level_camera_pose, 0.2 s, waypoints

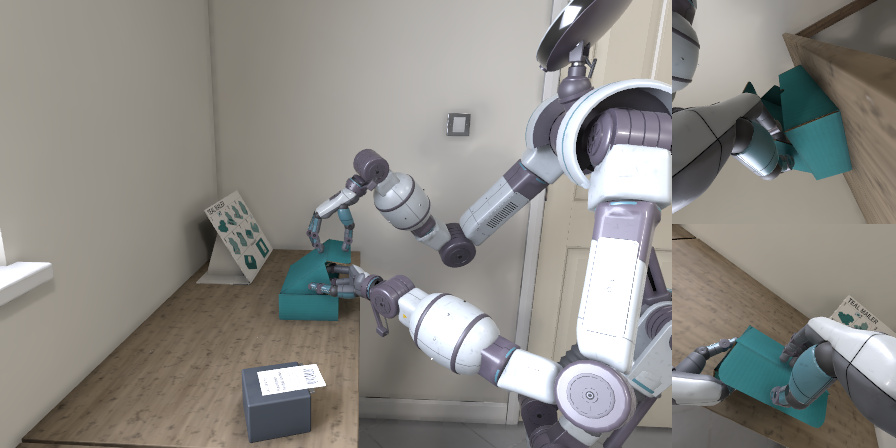R -5 373 1273, 5 100 0, -100 5 3, 50, tips 22 23 153, 30 93 155, 5 93 155. L -45 449 1178, -97 10 22, -21 13 -97, 9, tips 22 -37 153, 30 -56 152, 6 -77 153. Base. Camera 1333, 0 24 97, 100 -1 0
R499593568505600500400505503050t500500500i500500500m500500500 L489612545403510522479513403009t500500500i500500500m500500500 B500500500

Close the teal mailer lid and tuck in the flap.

R499594568504600500400504503050t500499500m500501500 L489612545403511522479513403000t503494499i499504499m500498500
